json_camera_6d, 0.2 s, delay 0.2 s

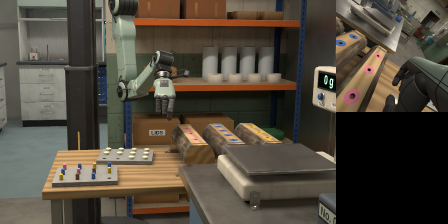R 2 31 1716, 0 99 15, 2 15 -99, 14, tips 22 33 129, 23 80 130, 8 52 89, -13 48 79. Base. Camera 1302, 1 -98 -18
{"arm": {"position": [0.002, 0.031, 1.716], "rotation": [1.000, -0.003, 0.019, 0.020, 0.149, -0.989], "gripper": 0.014, "thumb": [0.022, 0.033, 0.129], "index": [0.023, 0.080, 0.130], "middle": [0.008, 0.052, 0.089], "ring": [-0.013, 0.048, 0.079]}, "base": [0.000, 0.000, 0.000]}

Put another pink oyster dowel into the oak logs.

{"arm": {"position": [-0.088, 0.041, 1.669], "rotation": [0.990, 0.029, -0.140, -0.143, 0.151, -0.978], "gripper": 0.014, "thumb": [0.022, 0.033, 0.129], "index": [0.023, 0.080, 0.130], "middle": [0.007, 0.052, 0.089], "ring": [-0.013, 0.048, 0.079]}, "base": [0.000, 0.000, 0.000]}
